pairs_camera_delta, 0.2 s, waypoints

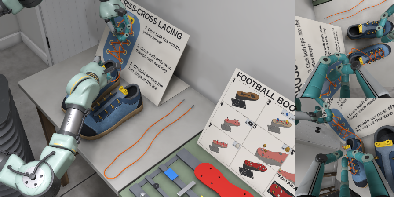R -165 -103 1252, 8 -33 94, -4 94 33, 11, tips 0 -14 147, 12 7 146, -12 7 147. L -95 -217 1299, 27 82 50, -51 56 -65, 10, tips 0 -28 102, 5 -2 143, -5 -1 144. Base. Camera 1000, 0 -72 -70

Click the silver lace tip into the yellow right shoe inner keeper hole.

R: position x=+0 y=+0 z=+0 grip=-1 index index_x=+0 index_y=+0 index_z=+0 middle middle_x=+0 middle_y=+0 middle_z=+0 | L: position x=-13 y=+24 z=+11 rotation rx=-10.9 ry=-5.9 rz=+0.3 grip=+6 thumb thumb_x=+0 thumb_y=+0 thumb_z=+0 index index_x=-13 index_y=+2 index_z=-7 middle middle_x=+16 middle_y=+1 middle_z=-9 | base forward=+0 left=+0 turn_left=+0.0
